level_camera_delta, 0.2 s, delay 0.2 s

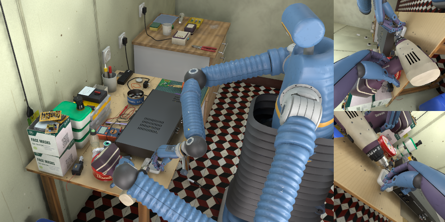R 3 1051 1028, -18 96 21, -92 -24 32, 0, tips 16 34 144, 24 49 142, 6 49 143, -9 36 57. L -171 991 895, -48 85 24, -30 11 -95, 36, tips 11 -16 146, 23 -71 142, 6 -62 142, -9 -69 137. Camera 1071, 2 59 81, 100 -3 0

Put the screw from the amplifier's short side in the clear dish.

R500500501500500500499t499509499i500496499m500495498r500500500 L498495489501500499485t501471498i498518494m500509496r499507498
